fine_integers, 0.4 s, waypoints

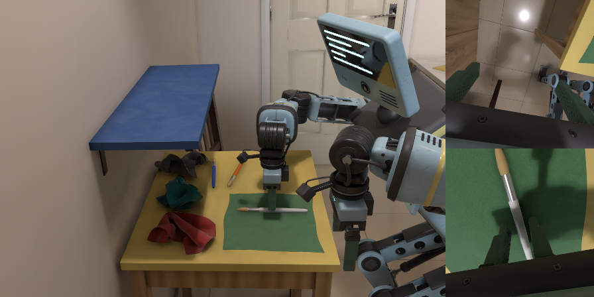R 517 109 33, 0 1 -100, -5 -100 -1, 27. L 391 453 159, 0 0 -100, 0 -100 0, 110. Base. Camera 561 1156 715, 8 -90 -44, -100 -6 -5
51659,10891,3281,-31332,861,-12,2713,39074,45324,15900,31407,7,0,11000,0,0,0

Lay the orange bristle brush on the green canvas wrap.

52064,9383,5578,-31101,4041,81,3113,39063,45322,15905,31409,7,2,11000,-10,-23,-1
